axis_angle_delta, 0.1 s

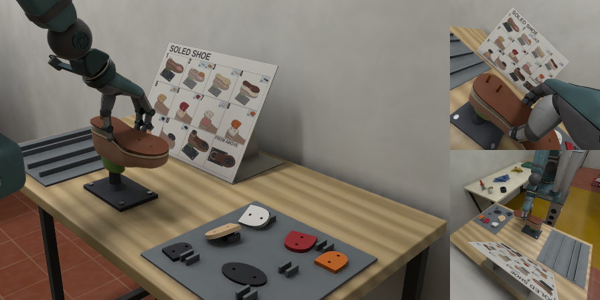R 23 455 941, -3 0 -100, 0 100 0, 53, tips 16 12 124, 21 77 125, 5 82 126. Base. Camera 902 -87 1306, -68 63 -37, 68 73 0

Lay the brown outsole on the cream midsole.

position: 0.0 0.0 -0.2; gripper: 3.8; thumb: 0.1 1.4 -0.1; index: 0.0 -0.9 -0.1; middle: 0.0 -0.4 -0.1
base: 0.0 0.0 0.0
